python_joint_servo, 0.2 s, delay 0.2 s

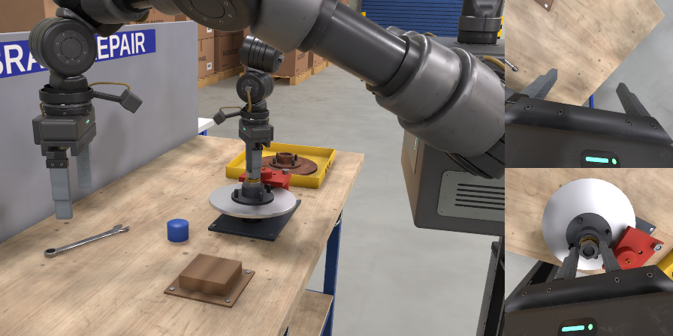R joints 116 33 -125 117 -63 10 -38, 473 -250 141, 0 0 -100, 48 -87 0, 40. L joints 123 23 -131 72 -74 37 149, 620 312 271, 0 0 -100, -27 96 0, 110. Torso joints 732. Base. Camera 234 946 544, 19 -93 -31, -98 -21 3
right.servo_j([2.021, 0.570, -2.179, 2.048, -1.091, 0.180, -0.671])
right.gripper.move(0.040)
left.servo_j([2.142, 0.396, -2.291, 1.249, -1.295, 0.644, 2.597])
left.gripper.move(0.110)
torso.move(0.732)
base.move(0.000, 0.000, 0.000)

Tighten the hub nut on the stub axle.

right.servo_j([2.031, 0.564, -2.196, 2.049, -1.077, 0.181, -1.563])
